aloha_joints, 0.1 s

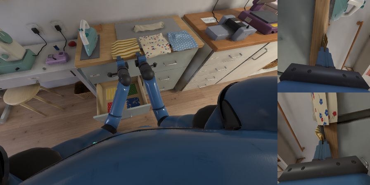R joints -10 7 118 -9 -41 -82, 658 -141 864, 99 6 -10, -10 0 -99, 3. L joints -33 15 108 -49 -52 -50, 649 2 864, 99 6 -11, 11 1 99, 3. Torso joints 427. Base. Camera 94 -15 1334, 47 -11 -88, -23 -97 0
[-0.580, 0.256, 1.883, -0.855, -0.912, -0.877, 0.03, -0.170, 0.122, 2.061, -0.164, -0.723, -1.432, 0.03, 0.427, 0.000, 0.000, 0.000]

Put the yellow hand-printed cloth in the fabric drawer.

[-0.581, 0.281, 1.919, -0.823, -0.956, -0.930, 0.00, -0.172, 0.148, 2.103, -0.156, -0.793, -1.448, 0.00, 0.427, 0.000, 0.000, 0.000]
